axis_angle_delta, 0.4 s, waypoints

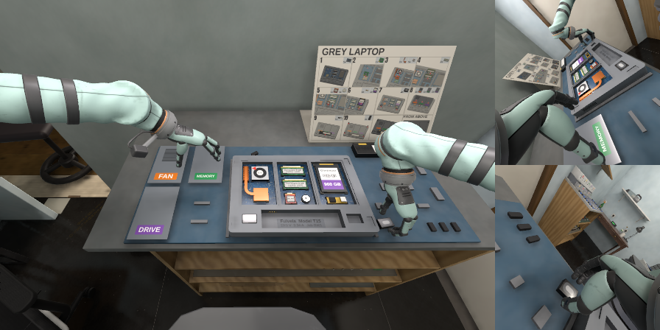R 368 -354 33, 0 0 -100, -99 -15 0, 34, tips 13 16 104, 20 62 105, 5 63 105. L 496 126 115, 0 0 -100, -26 96 0, 81, tips 13 10 103, 20 -89 104, 5 -89 105. Base. Head 0 43. Camera 141 -1 524, 64 0 -77, 0 -100 0

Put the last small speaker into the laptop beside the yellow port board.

right position: 0.0 0.0 -0.9; gripper: 3.3; thumb: 0.0 0.0 0.1; index: 0.0 0.0 0.0; middle: 0.0 -0.1 0.0
left position: 0.0 0.0 0.0; gripper: 8.0; thumb: 0.0 0.0 0.0; index: 0.0 0.0 0.0; middle: 0.0 0.0 0.0
base: 0.0 0.0 0.0
